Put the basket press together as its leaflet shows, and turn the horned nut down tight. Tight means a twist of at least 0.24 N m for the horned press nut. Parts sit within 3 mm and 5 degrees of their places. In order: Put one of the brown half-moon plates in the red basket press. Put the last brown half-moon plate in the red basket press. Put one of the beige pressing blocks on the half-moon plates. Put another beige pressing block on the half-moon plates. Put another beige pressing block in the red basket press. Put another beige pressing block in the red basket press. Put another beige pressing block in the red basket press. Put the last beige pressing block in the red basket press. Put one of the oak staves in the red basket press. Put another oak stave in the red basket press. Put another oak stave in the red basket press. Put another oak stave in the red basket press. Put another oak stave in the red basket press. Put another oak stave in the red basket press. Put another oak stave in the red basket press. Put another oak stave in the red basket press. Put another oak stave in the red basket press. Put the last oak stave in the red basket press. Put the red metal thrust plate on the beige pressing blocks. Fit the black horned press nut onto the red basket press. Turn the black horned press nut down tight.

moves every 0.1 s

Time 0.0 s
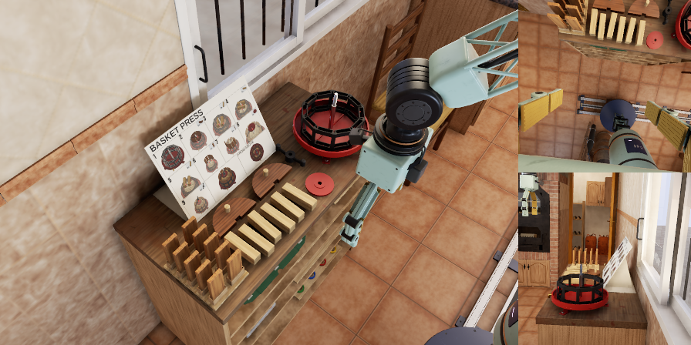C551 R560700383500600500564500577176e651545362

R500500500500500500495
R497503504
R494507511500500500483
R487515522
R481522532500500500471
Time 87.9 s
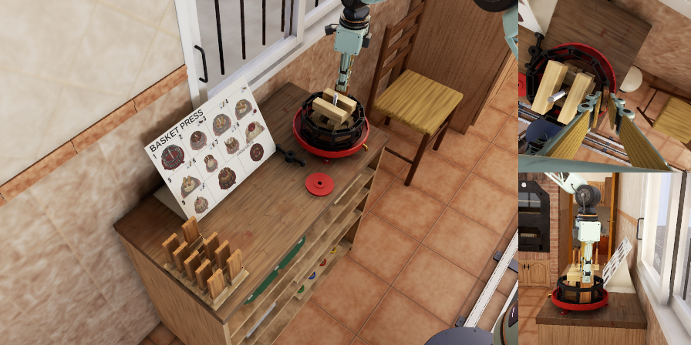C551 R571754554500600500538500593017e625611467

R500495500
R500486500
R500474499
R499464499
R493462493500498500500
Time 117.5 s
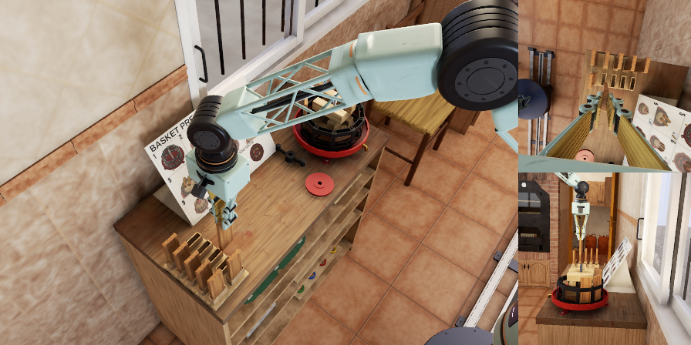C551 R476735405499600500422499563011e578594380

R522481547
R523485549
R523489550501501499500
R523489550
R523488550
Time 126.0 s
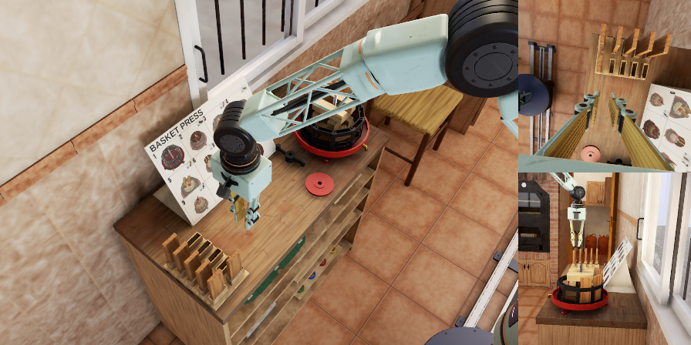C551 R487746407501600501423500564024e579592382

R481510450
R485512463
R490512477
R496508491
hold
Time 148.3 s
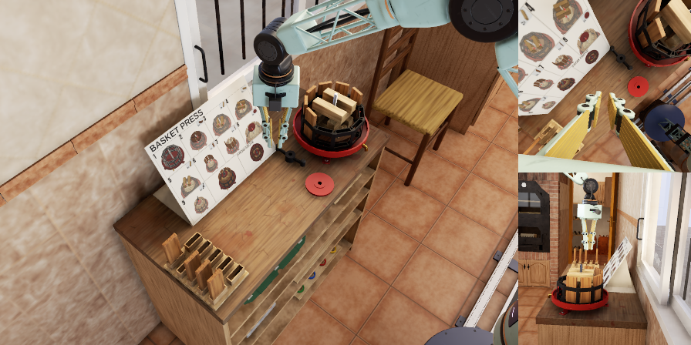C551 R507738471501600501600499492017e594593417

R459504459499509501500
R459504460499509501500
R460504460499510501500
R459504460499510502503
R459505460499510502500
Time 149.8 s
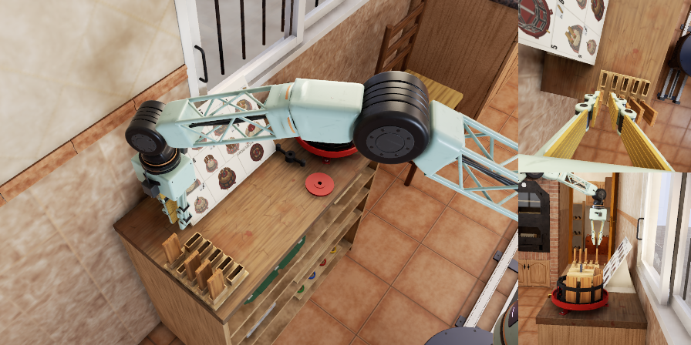C551 R442746408502600500581499442024e554630384

R466512467500507502503
R477514478500505502500
R487511489499503502500
R495505497
hold
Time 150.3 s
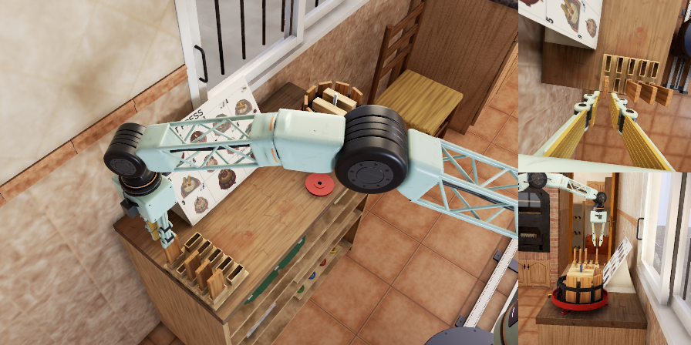C551 R433751399500600500577500437025e547644378

hold
hold
R500500500500500500500
hold
R500500500
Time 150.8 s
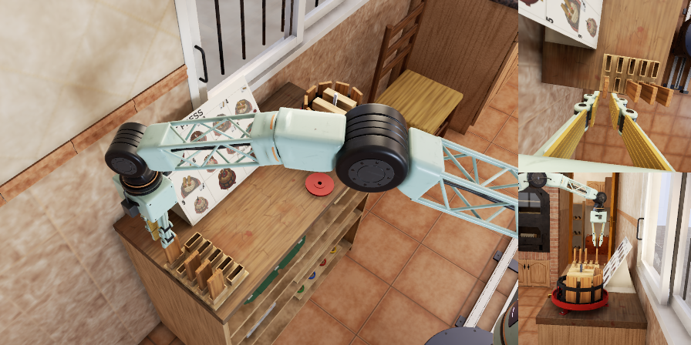C551 R434751399500600500577500437025e547643378

hold
hold
R500505500
R500510500
R500518500
R500522500
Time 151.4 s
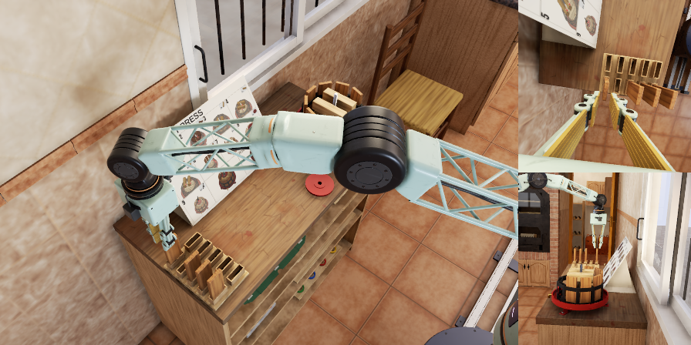C551 R434756399500600500577500437025e547644379

R500520500
R500513500
R500505500
hold
hold
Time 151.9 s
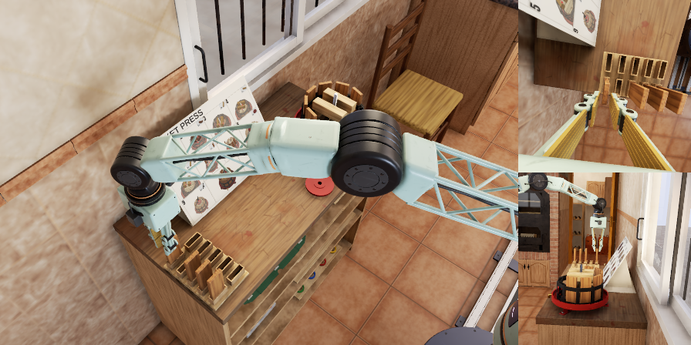C551 R434761399500600500577500437025e546647379

R501499500500500500475
hold
R500500500
hold
hold
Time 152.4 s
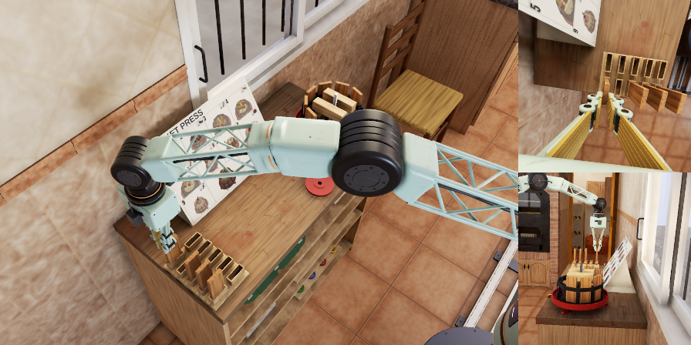C551 R434761399500600500577500437011e546647379

R500500500
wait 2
R500491500
R500480500
R501464500
R502456502
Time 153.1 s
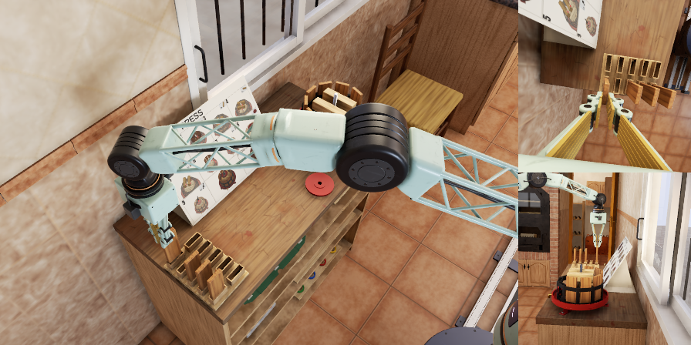C551 R434751399499600500577500437011e547643378

R509451508500499500500
R517453515500498500500
R528460523499497499500
R534469529499496499500
R539479533500495498500
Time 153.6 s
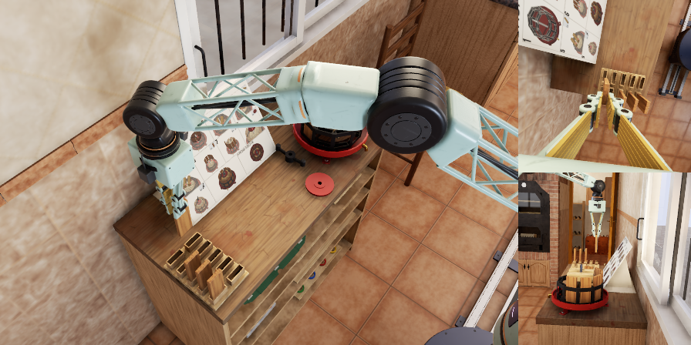C551 R446730410498600500581501441011e558622383

R541484534500495498500
R541488534500495498500
R542488535500496498500
R542488536501496499500
R542488536501495499500
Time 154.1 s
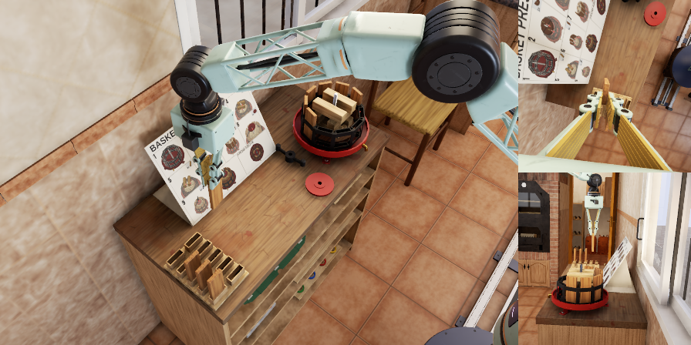C551 R468724428498600500585501448011e574602391

R542488536500495498500
R541489535500495498500
R541490535500495498500
R542489535501495498500
R542489536501496498500
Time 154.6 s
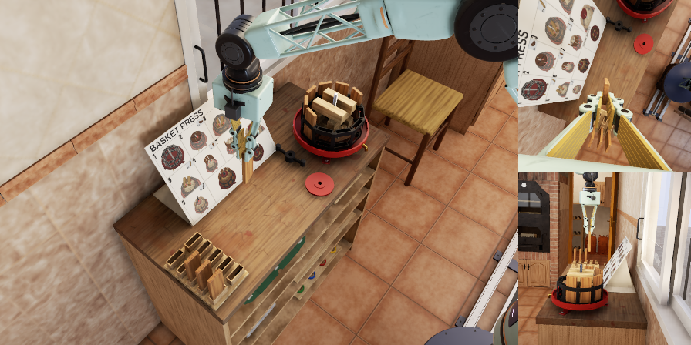C551 R490718446499600500590501456011e589589400

R542490536500496498500
R542491536500495499500
R541490535500495499500
R542490535501495499500
R542491536501495498500
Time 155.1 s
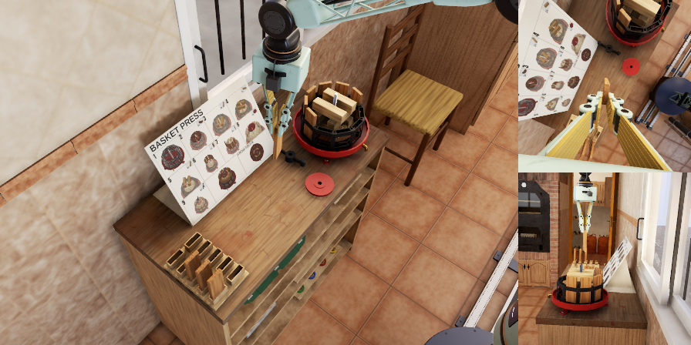C551 R513714465498600499593501464011e604580408

R542492536501495498500
R542491536501496498500
R542491535501496499500
R542492536500495499500
R542492536500495499500
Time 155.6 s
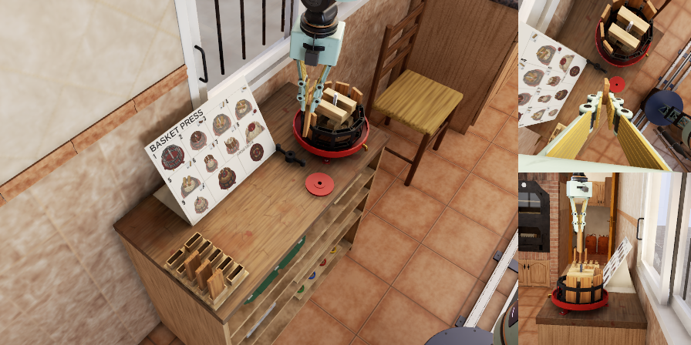C551 R535709483498600499596501473011e617574415

R542493536501495498500
R542493535501495498500
R542493535501496499500
R542494536501496499500
R542495536501495499500
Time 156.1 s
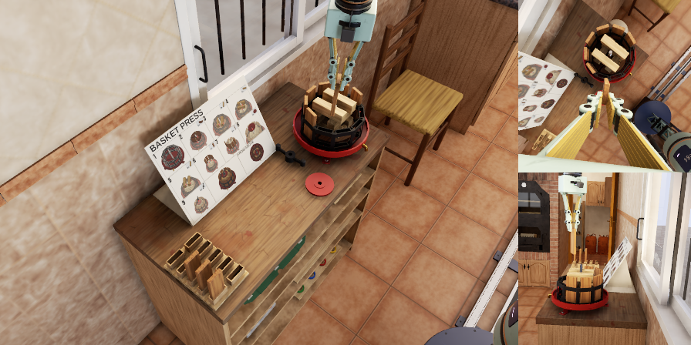C551 R557706502499600499598501481011e629571423

R542497536501495498500
R542499536501495498500
R542504536501495499500
R541511535501496499500
R536522530501496499500
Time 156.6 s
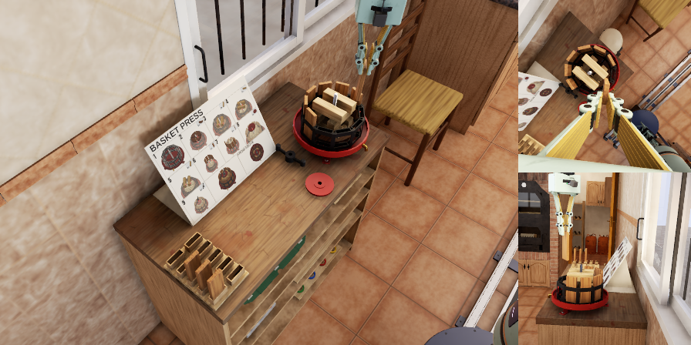C551 R579708520499600499599501490011e640572432

R529532525501497499500
R518542516501498499500
R508548507
R502541502
R499527500
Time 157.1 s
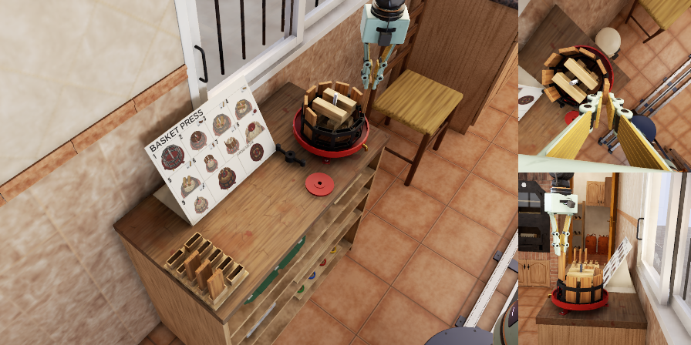C551 R586729526500600499600500493011e639579443

R499512499
hold
hold
hold
R499503500
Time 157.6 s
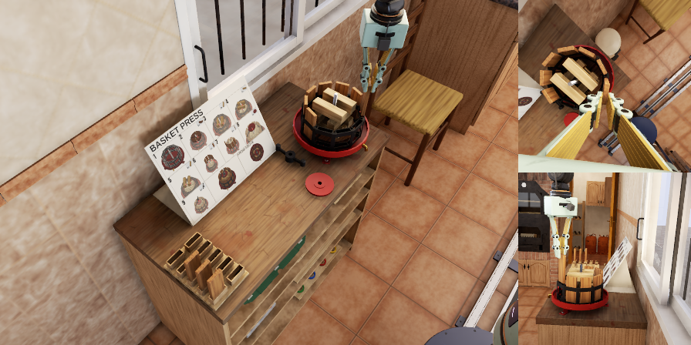C551 R586731526500600500600500492011e638580444

R499507500
R500513500
R500519500
R500530500
R500537500
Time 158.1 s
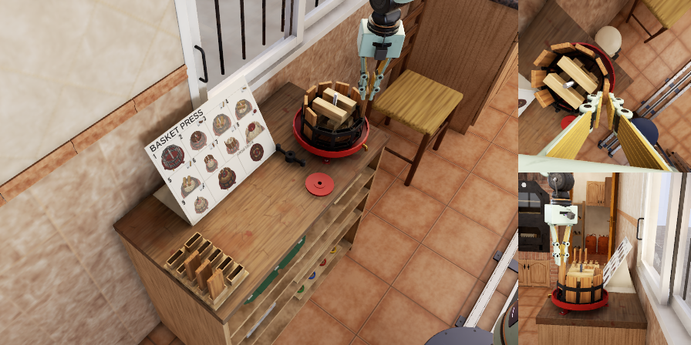C551 R586741526500600499600500492011e636584447

R500535500501500500500
R500526500
R500517500
R500513500
R500507500
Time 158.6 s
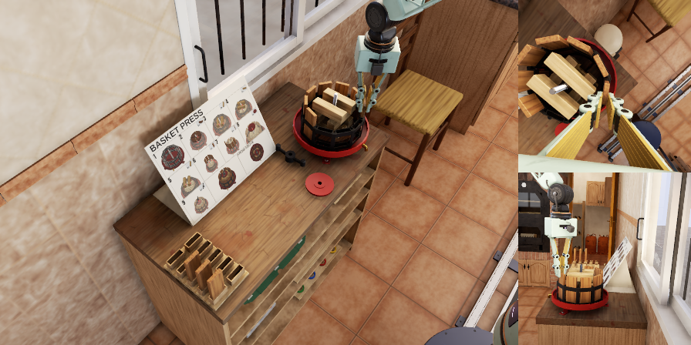C551 R586753526500600500600500493011e633590452

R500502500
hold
hold
R500500500500500500510
R500500500500500500506
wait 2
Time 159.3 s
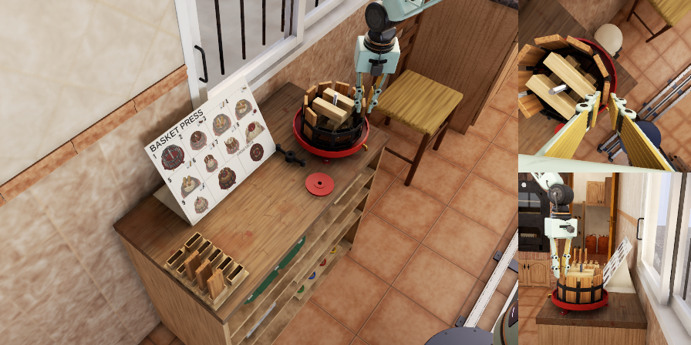C551 R586753526500600500600500493019e633590452

R500495500
R500487500
R500481499
R498480497
R492484489500501500500
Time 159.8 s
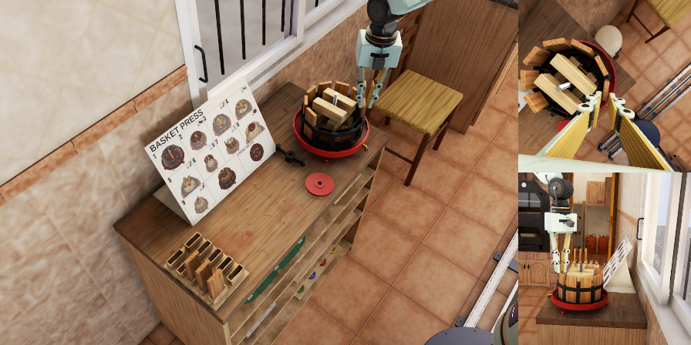C551 R585747526500600500600500493017e634587449

R482488477500503500500
R474491465500504500500
R468493459499504500500
R467493457499505500500
R466493457499505500500
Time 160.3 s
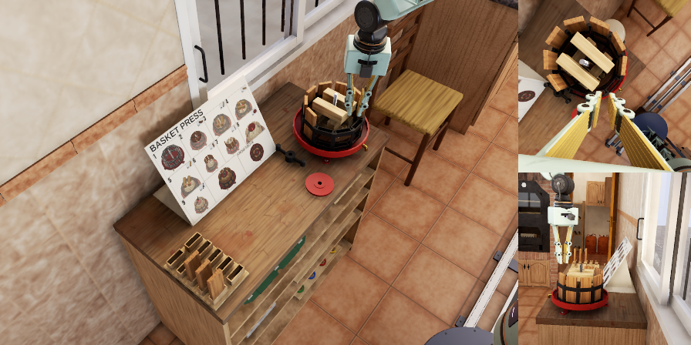C551 R572742509500600501599500486017e628581437

R466493456499505500500
R466494456499505500500
R467495457499505501500
R466496457499505501500
R467498457498505501500
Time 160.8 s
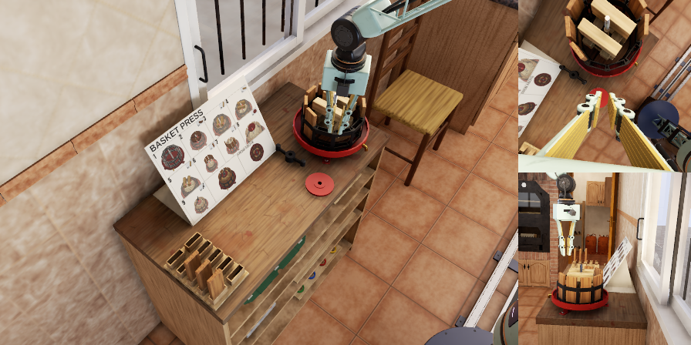C551 R554739486500600502597500476017e620577423

R467499456498505500500
R466500456498505500500
R466500456499505501500
R466500456499505501500
R467501456499505501500
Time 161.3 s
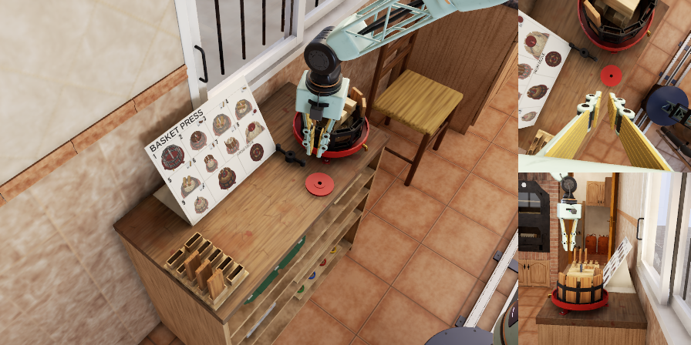C551 R537738463501600501594500467017e610577411

R466502456498505501503
R466503456498505501500
R466503457499505501500
R466503457499505501500
R467503456499505501500
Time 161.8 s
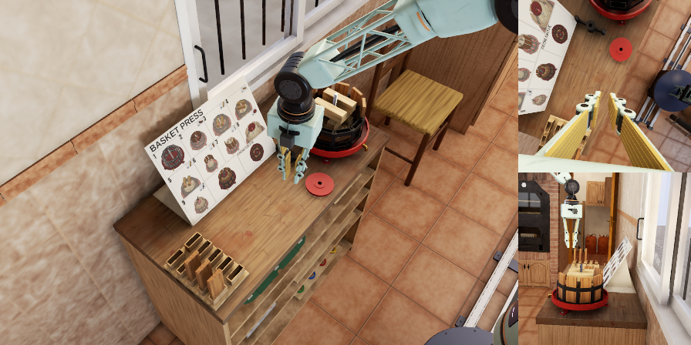C551 R519740440501600501591499458020e599580399

R467504457499505501500
R466505457499505502500
R467506457499505502500
R467505456499505501500
R466505456499505501500
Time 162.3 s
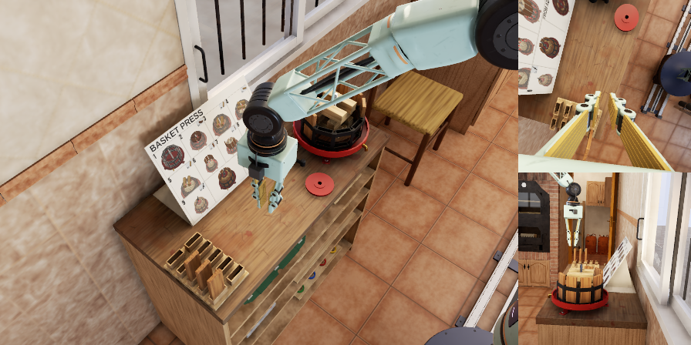C551 R501742417501600501586500450020e589585387

R466507456499505501500
R467506457499505501503
R467507457499505501500
R466508457499505502500
R467509457499505502500
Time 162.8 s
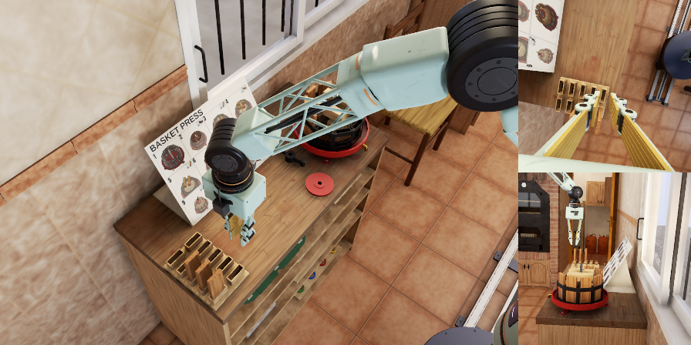C551 R483745394501600501581500442023e577593375

R468510458499505502500
R473512465499504501500
R481512476499503501500
R490509488
hold
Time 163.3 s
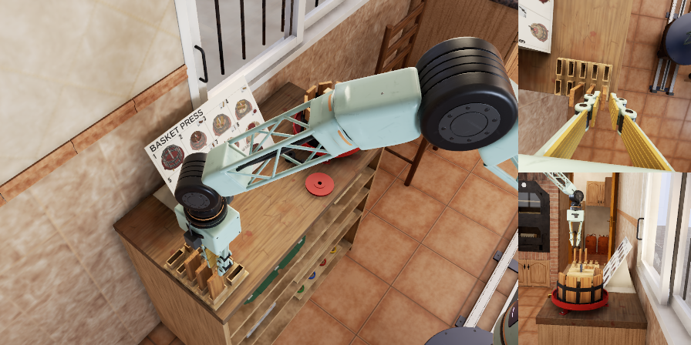C551 R471751379502600501577499436023e568602366

R500501500
hold
hold
R500509501
R500518501
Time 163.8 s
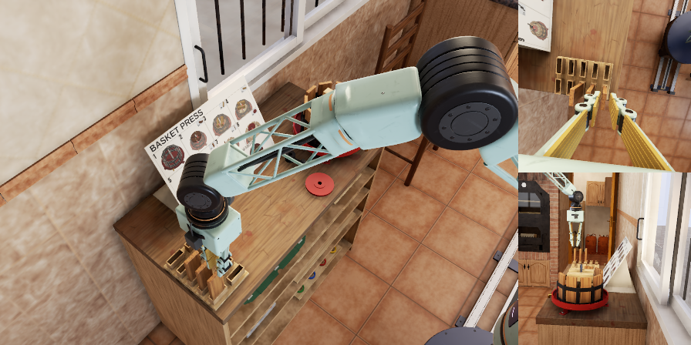C551 R471752379500600500577500436023e568602367

R500525500
R501522500
R500514500
hold
hold
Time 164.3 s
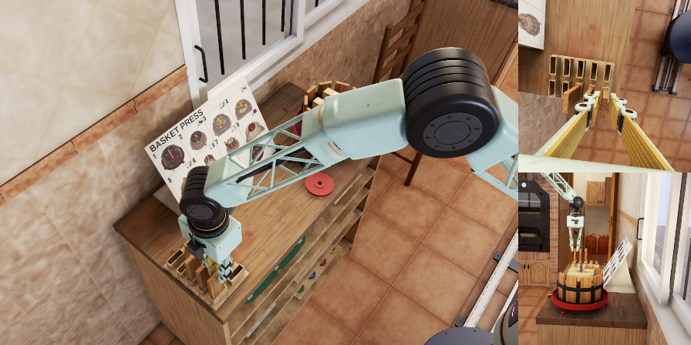C551 R471761379500600500577500436023e565607367

R501499500500499501477
hold
R500500500500500500500
hold
R500499500
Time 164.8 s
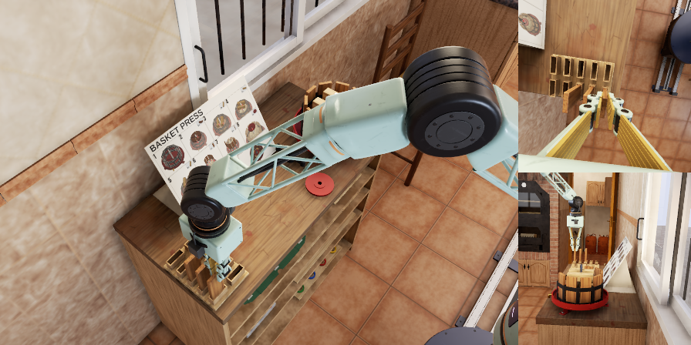C551 R471761379500600500578500437011e565606367

R500491500
R500480500
R501466500
R502458502
R508459511500502499500
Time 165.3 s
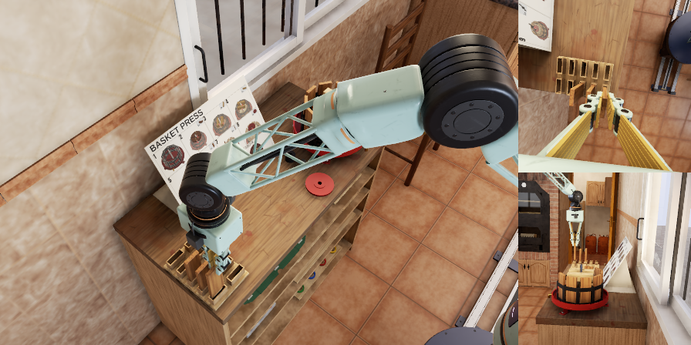C551 R472749379499600500578501437011e570600367

R516467522500503499500
R525479533499505499500
R531488540499506499500
R533493545500506499500
R534495546501506499500
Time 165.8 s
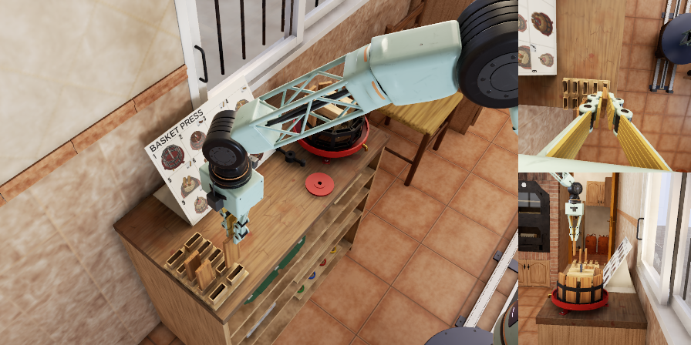C551 R485738396499600499572500430011e582588376

R534495545501506499500
R534496545501506499500
R534495545501507498500
R535495545501507498500
R534495545501506499500
